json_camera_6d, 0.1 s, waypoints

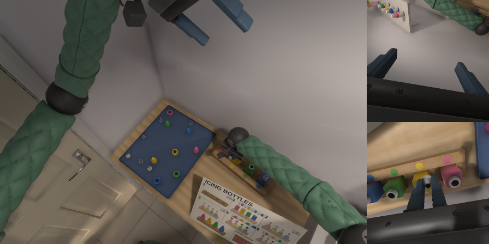R 237 165 1063, 6 49 87, -73 -57 37, 14. L 64 -158 376, 76 46 45, -44 -14 89, 110. Base. Camera 1169, -6 -49 -87
{"right": {"position": [0.237, 0.165, 1.063], "rotation": [-0.680, 0.658, -0.322, -0.730, -0.573, 0.372], "gripper": 0.014}, "left": {"position": [0.064, -0.158, 0.376], "rotation": [-0.470, 0.877, -0.098, -0.441, -0.137, 0.887], "gripper": 0.110}, "base": [0.000, 0.000, 0.000]}

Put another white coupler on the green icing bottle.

{"right": {"position": [0.266, 0.175, 1.051], "rotation": [-0.681, 0.660, -0.317, -0.730, -0.574, 0.372], "gripper": 0.000}, "left": {"position": [0.065, -0.157, 0.378], "rotation": [-0.471, 0.877, -0.098, -0.440, -0.138, 0.887], "gripper": 0.110}, "base": [0.000, 0.001, 0.000]}
